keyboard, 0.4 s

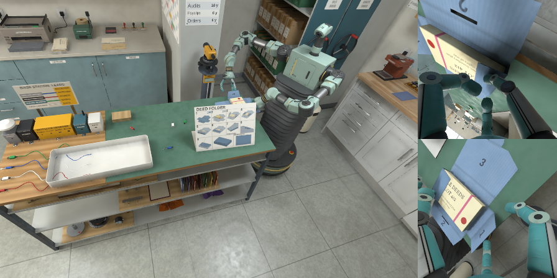R 272 1081 1533, 7 83 -56, -42 53 74, 128, tips 0 -99 137, 39 22 147, -63 35 146. L 438 1122 1351, -50 85 19, 80 53 -29, 9, tips 0 0 147, 17 -9 108, -16 -10 108. Base. Camera 1162, 7 74 66, 100 -10 0

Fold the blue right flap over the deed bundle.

R> d21 f17 s14 k7 q11 j8 x1 L> f1 z2
